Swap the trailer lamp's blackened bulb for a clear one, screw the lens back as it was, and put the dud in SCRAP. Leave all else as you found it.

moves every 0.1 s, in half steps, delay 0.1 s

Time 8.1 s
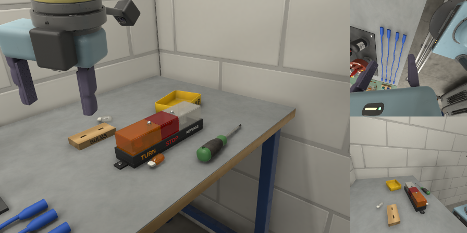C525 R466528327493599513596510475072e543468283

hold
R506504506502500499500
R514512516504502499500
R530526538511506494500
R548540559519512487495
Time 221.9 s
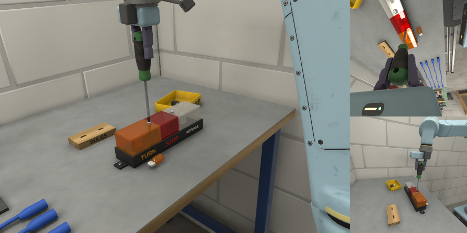C525 R479528393500600501550501413031e527477326

R486508496500602500500
R485508501498602501500
R486508503498604501500
R487508505500604500500
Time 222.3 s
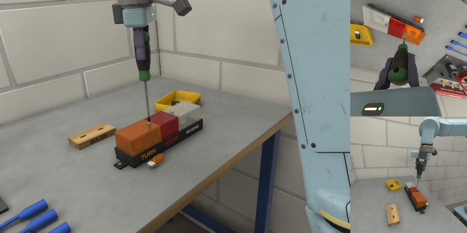C525 R476528392500600500476501403031e523477325

R488508508500604500500
R489506512498606501500
R492506513498606501500
R494508513500608500500e487506511
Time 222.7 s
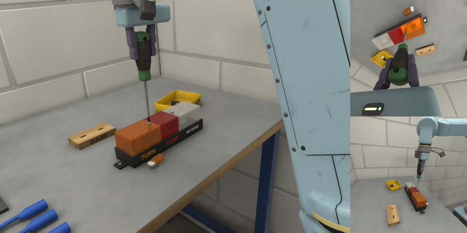C525 R474529393500600500415500447031e519478325

R496508514499606498500
R499508515498594501500
R501508510498568501500
R499500498500480500500
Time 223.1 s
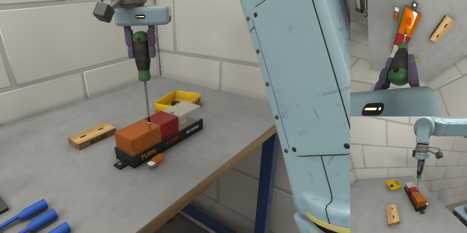C525 R473529396500600500402500519031e516479327

hold
hold
hold
hold
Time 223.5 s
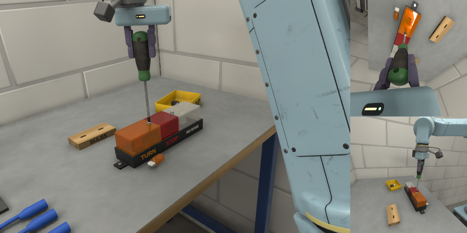C525 R472528396500600499401500510031e517479327

R500498500
R500494500
R502486499502498499500
R506478498501494497500
R516474497500482494500
R530480494497470486500
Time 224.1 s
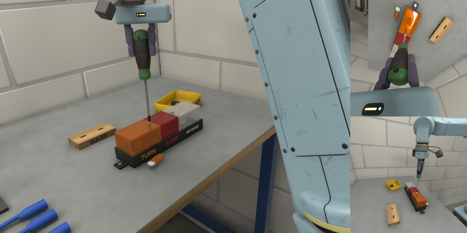C525 R473526396501600499400501507031e517479327

R537508496493456481500
R546516492493446479500
R550520491490440478500
R550522493490440476500
